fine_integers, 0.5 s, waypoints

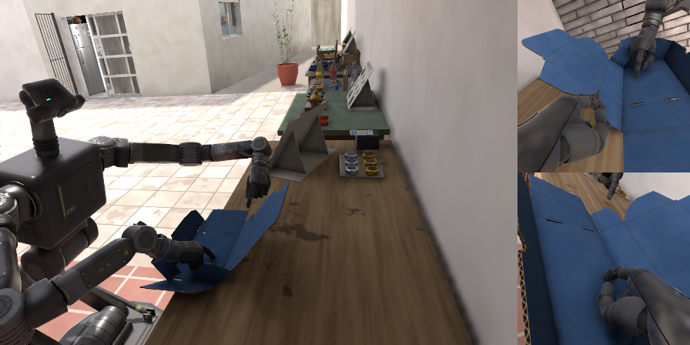R 508 -79 0, 7 7 -99, 71 70 11, 0, tips 32 77 95, 29 115 119, 6 40 64, -10 37 58, -22 37 55. L 606 243 54, -24 -34 -91, -37 90 -23, 0, tips 33 -78 94, 29 -110 122, 5 -40 64, -10 -38 59, -22 -38 54. Base. Camera 911 -783 664, -22 88 -42, 97 21 -8
50810,-7864,21,11935,28586,1517,0,3247,7744,9483,2931,11470,11897,568,3997,6420,-1009,3739,5840,-2218,3733,5461,60569,24284,5428,4854,-27651,4250,0,3288,-7800,9444,2917,-10957,12150,544,-4016,6397,-977,-3808,5899,-2207,-3770,5444,0,0,0

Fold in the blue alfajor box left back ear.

50728,-8227,-1591,12050,28715,959,0,3297,7704,9507,2935,11002,12088,564,3958,6480,-1018,3742,5834,-2194,3742,5460,61443,24799,3939,4973,-27353,4407,0,3330,-7798,9444,2914,-10976,12144,541,-4016,6389,-979,-3811,5892,-2166,-3685,5472,6,18,7
